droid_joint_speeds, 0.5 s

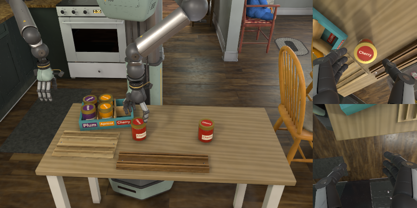R joints 80 53 -111 107 -63 -14 127, 443 -285 938, 1 0 -100, 97 25 1, 91, tips 0 -55 145, 23 54 146, 0 53 147, -23 54 147. L joints 90 38 -124 103 -55 -5 36, 468 216 940, -2 -3 -100, 44 90 -4, 86, tips 0 53 145, 23 -51 147, 0 -51 147, -23 -51 147. Torso joints 914. Base. Camera 1441 691 1703, -78 -31 -55, -36 93 -2

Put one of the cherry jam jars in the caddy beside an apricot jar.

[0.00, 0.00, 0.00, 0.01, -0.01, 0.00, 0.00, 0.27, 0.000, 0.000, 0.000, 0.000, 0.000, 0.000, 0.000, 0.000, 0.000, 0.000, 0.000, 0.000, -0.20, -0.02, 0.07, -0.15, 0.04, -0.08, -0.11, 0.35, 0.000, -0.007, 0.000, 0.000, 0.006, 0.000, 0.000, 0.006, 0.000, 0.000, 0.007, 0.000, -0.002, 0.000, 0.000, 0.000]
